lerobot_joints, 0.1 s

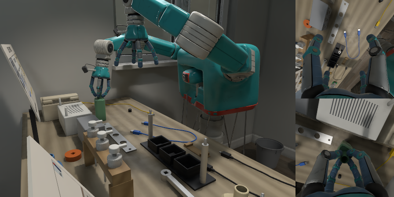R joints 114 21 -98 57 116 -69 151, 588 10 125, 16 13 -98, -11 -98 -15, 19, tips 0 -17 123, 15 0 124, 0 16 123, -16 0 124. L joints 100 59 -52 97 -70 115 -23, 440 218 284, 0 0 -100, 1 -100 0, 126, tips 0 72 123, 72 0 123, 0 -72 123, -72 0 123. Torso joints 300. Base. Camera 551 941 351, -20 -94 -27, -98 21 -1
{"right_j1.pos": 113.8, "right_j2.pos": 21.3, "right_j3.pos": -98.1, "right_j4.pos": 56.6, "right_j5.pos": 115.7, "right_j6.pos": -69.2, "right_j7.pos": 151.3, "right_grip.pos": 15, "right_thumb_x.pos": 0.0, "right_thumb_y.pos": -16.6, "right_thumb_z.pos": 123.2, "right_index_x.pos": 15.4, "right_index_y.pos": 0.0, "right_index_z.pos": 124.4, "right_middle_x.pos": 0.0, "right_middle_y.pos": 16.2, "right_middle_z.pos": 123.0, "right_ring_x.pos": -16.0, "right_ring_y.pos": 0.0, "right_ring_z.pos": 124.1, "left_j1.pos": 100.1, "left_j2.pos": 59.5, "left_j3.pos": -51.5, "left_j4.pos": 97.1, "left_j5.pos": -70.4, "left_j6.pos": 115.1, "left_j7.pos": -23.1, "left_grip.pos": 100, "left_thumb_x.pos": 0.0, "left_thumb_y.pos": 72.0, "left_thumb_z.pos": 123.2, "left_index_x.pos": 72.0, "left_index_y.pos": 0.0, "left_index_z.pos": 123.2, "left_middle_x.pos": 0.0, "left_middle_y.pos": -72.0, "left_middle_z.pos": 123.2, "left_ring_x.pos": -72.0, "left_ring_y.pos": 0.0, "left_ring_z.pos": 123.2, "t1.pos": 299.9, "forward.pos": 0.0, "left.pos": 0.0, "turn_left.pos": 0.0}

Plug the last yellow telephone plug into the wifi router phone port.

{"right_j1.pos": 114.5, "right_j2.pos": 22.1, "right_j3.pos": -97.7, "right_j4.pos": 56.5, "right_j5.pos": 116.2, "right_j6.pos": -70.3, "right_j7.pos": 150.6, "right_grip.pos": 13, "right_thumb_x.pos": 0.0, "right_thumb_y.pos": -18.1, "right_thumb_z.pos": 123.0, "right_index_x.pos": 15.2, "right_index_y.pos": 0.0, "right_index_z.pos": 122.7, "right_middle_x.pos": 0.0, "right_middle_y.pos": 11.2, "right_middle_z.pos": 123.0, "right_ring_x.pos": -16.2, "right_ring_y.pos": 0.0, "right_ring_z.pos": 122.5, "left_j1.pos": 103.6, "left_j2.pos": 61.3, "left_j3.pos": -58.2, "left_j4.pos": 99.3, "left_j5.pos": -67.9, "left_j6.pos": 109.5, "left_j7.pos": -14.8, "left_grip.pos": 85, "left_thumb_x.pos": 0.0, "left_thumb_y.pos": 60.7, "left_thumb_z.pos": 123.1, "left_index_x.pos": 60.8, "left_index_y.pos": 0.0, "left_index_z.pos": 123.1, "left_middle_x.pos": 0.0, "left_middle_y.pos": -60.8, "left_middle_z.pos": 123.1, "left_ring_x.pos": -60.8, "left_ring_y.pos": 0.0, "left_ring_z.pos": 123.1, "t1.pos": 300.0, "forward.pos": 0.0, "left.pos": 0.0, "turn_left.pos": 0.0}
